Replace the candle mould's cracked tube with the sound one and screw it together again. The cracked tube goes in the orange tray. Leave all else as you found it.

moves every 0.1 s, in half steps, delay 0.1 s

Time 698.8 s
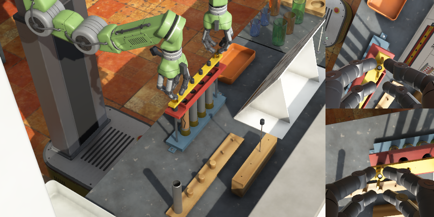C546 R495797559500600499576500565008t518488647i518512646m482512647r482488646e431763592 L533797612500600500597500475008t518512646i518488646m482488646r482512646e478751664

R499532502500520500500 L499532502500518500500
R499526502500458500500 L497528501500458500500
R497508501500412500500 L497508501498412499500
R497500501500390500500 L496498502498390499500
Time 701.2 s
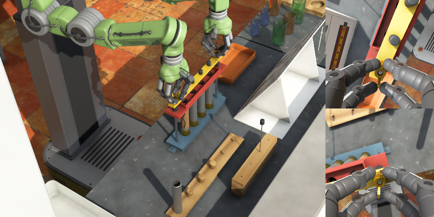C546 R495802559499600500423499437008t518488647i518511646m482512647r482489647e428756593 L533802612500600500404500527002t518511646i518494645m482490645r482507645e480764662

Ri500499500 Li500501500m500503499
R497496501 L497496501i500499500m500502499
R496480502501498498500 L497480501t500499500m500502500r500499500
R496464502501506498500r500501499 L497464501498508499500i500499500m500501500r500501500
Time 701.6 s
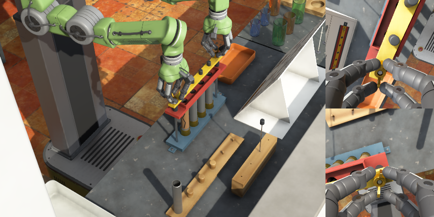C546 R495802559499600500423499437008t518488647i518512646m482512647r482488647e428754594 L533802612500600501404499527002t518511646i518493645m482490646r482507645e480764662

R497468501500544500500 L497468501498546499500i500499501
R497486501500588500500i500501500r500499500 L496488502500588500500t500502501i500495502m500497501r500505502
R499498502500610500500 L499500502500610500500
R499500502500594500500 L499500502500594500500r500503501
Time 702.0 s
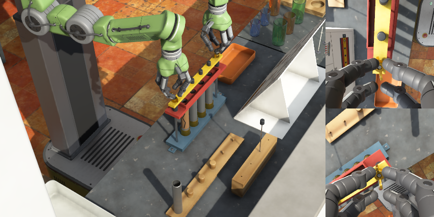C546 R495797559500600500404500473008t518488647i518511646m482512647r482489646e428753593 L532797612500600500423500564005t518511646i518490646m482490646r482510646e480759663

R499500502500550500500r500499501 L499500502500550500500
hold
hold
R499498502500510500500 L499498502500510500500
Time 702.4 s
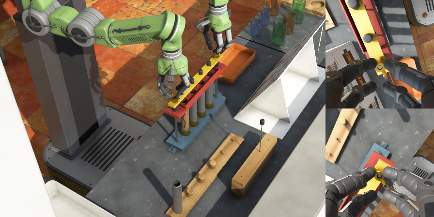C546 R495797559500600500400500505008t518488647i518512646m482512647r482488647e428756593 L533797612500600500447500585008t518512647i518488647m482488647r482512646e479757663

R500498500500526500500 L500498500500526500500
R500498500500560500500e505502499 L500498500500560500500e505496496
R499500502500594500500e503502499 L497500501500594500500
R499500502500612500500 L497500501500612500500
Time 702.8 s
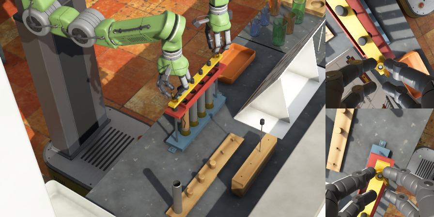C546 R495797559500600500406500535008t518488647i518512646m482512647r482488647e429756593 L533797612500600500475500597008t518512647i518488647m482488647r482512646e479757663

R499498502500616500500 L497498501500616500500
R497500501500616500500 L499498502500616500500
R497498501500616500500 L499498502500616500500
R497498501499616502500 L499498502500616500500
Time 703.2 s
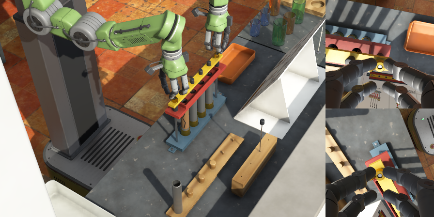C546 R495797559500600500463500593008t518488647i518512646m482512647r482488647e430759592 L533797612499600500555500584008t518512647i518488647m482488647r482512646e479753664

R499498502500614500500 L497498501498616499500e499492502
R499498502500614500500 L499498502498614499500e500502500
R499500502500616500500 L498500503500614500500
R499498502500616500500 L499496502501616498500e501496498
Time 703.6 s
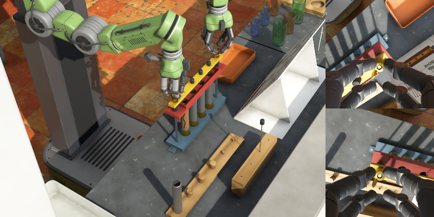C546 R495797559500600500543500590008t518488647i518512646m482512647r482488647e431763592 L533797612500600500599500516008t518512647i518488647m482488647r482512646e478751664

R496502502500608500500 L497502501501608498500
R496518502500570500500 L497518501500570500500
R497532501500520500500 L497532501500520500500
R499526502500458500500 L499528502500458500500
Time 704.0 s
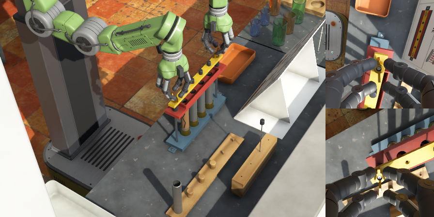C546 R495800559500600500587500548008t518488647i518512646m482512647r482488647e431764592 L533800612500600500590500456008t518512647i518488647m482488647r482512646e478750664

R498510499500410500500 L499510502500412500500e503518499
R497500501500388500500 L499498502498388499500e504516498
R497498501500384500500 L496498502498384499500
R499498502500384500500 L499500502500384500500t500499500m500503499
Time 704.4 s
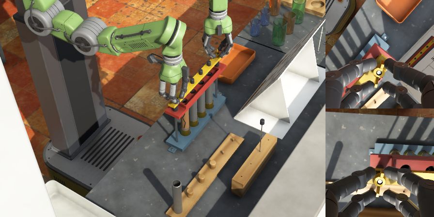C546 R495802559500600500543500590010t518488647i518513647m482512647r482487647e430764592 L533802612500600500599500516009t518513647i518488647m482486647r482512646e478754664

R499498502500384500500i500498500r500502499 L499500502500384500500
R499498502500384500500 L499498502500384500500t500498499m500504499
R497498501500384500500i500497500 L497498501500384500500
R497498501500386500500i500497499 L499498502500384500500t500498499
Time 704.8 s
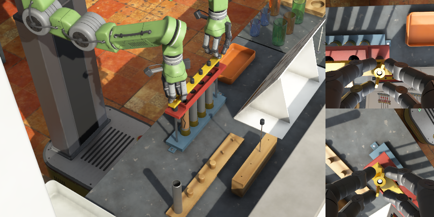C546 R495802559500600500461500592010t518488647i518514647m482512647r482487647e429760593 L533802612500600500554500584009t518513647i518488647m482487647r482512646e479759664

R497498501500386500500i500496499r500503499e500490500 L499498502500384500500e505510496
R497498501501384498500e501500498 L499498502500384500500m500503499e504502498
R497498501501384498500e501506498 L497498501500384500500t500498499e504500498
R497498501500384500500i500496498e501506498 L497498501500384500500t500497499m500503498e503500499
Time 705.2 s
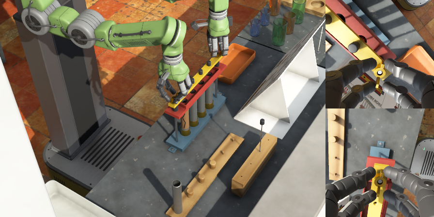C546 R495802559500600500406500534009t518488647i518513647m482512647r482487647e428758593 L533802612500600500474500597009t518513647i518488647m482488647r482512646e479762663

R499498502498384499500 L497498501498384499500e503498499
R500498500500384500500e499492502 L497498501498384499500e503500499
R499498502500390500500r500502499 L497498501498392499500
R499500502500430500500r500501499 L499498502500430500500m500501500
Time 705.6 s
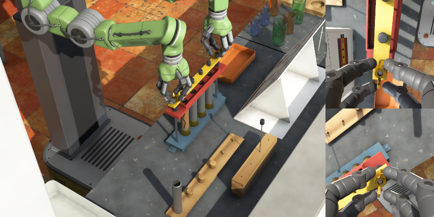C546 R495802559500600500411500454008t518488647i518512646m482512647r482488646e428757593 L533802612500600500411500546008t518512647i518488647m482489646r482512646e479762663

R499498502500472500500 L500498500500472500500
hold
Lm500500501
R497496501 L499494502m500499501
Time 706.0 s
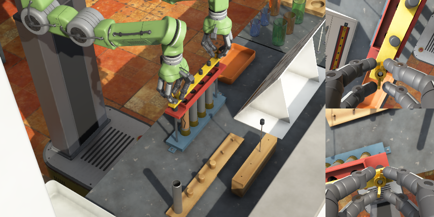C546 R495802559500600500423500436008t518488647i518512646m482512647r482488646e428756593 L533802611500600500404500526008t518512647i518488647m482489646r482512646e480763662

R497480501r500500501 L498478503
R497466501500510500500 L500464504500508500500m500499500
R497470501501548498500 L498470503500548500500
R497488501500588500500i500501501 L499488502500590500500t500501500
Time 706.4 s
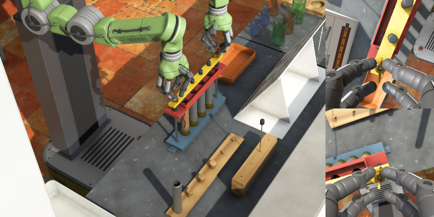C546 R495798559500600500420500441006t518488647i518510646m482512647r482488647e428754593 L533797612500600500405500532006t518510646i518488647m482488647r482512646e480760662

R499498502500610500500i500502501 L497498501500612500500
R499498502500616500500i500502501 L499500502500614500500t500502501
R499498502500616500500 L499500502500616500500
R497498501500616500500 L499498502500616500500
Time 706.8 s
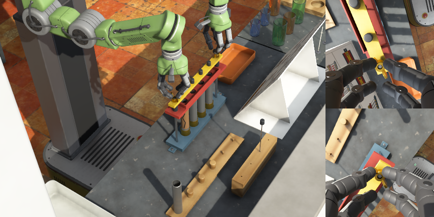C546 R495797559500600500401500515008t518488647i518511646m482512647r482488647e429757593 L533797612500600500456500590008t518512647i518488647m482488647r482512646e479756663

R499500502500616500500 L497496501500616500500
R499498502500616500500 L497498501500616500500
R498498503500614500500 L497500501500616500500
R497498501500616500500 L499500502500616500500
